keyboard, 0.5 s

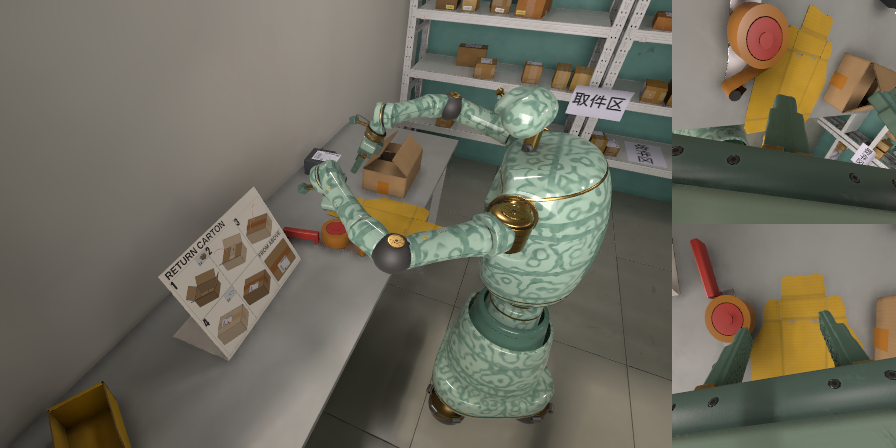R 74 721 1216, -40 91 11, 25 -1 97, 70. L 11 739 1011, 17 81 56, 24 -58 78, 0. Base. Camera 1725, 0 63 77, 100 0 0

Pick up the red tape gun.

B 32 114 2.4
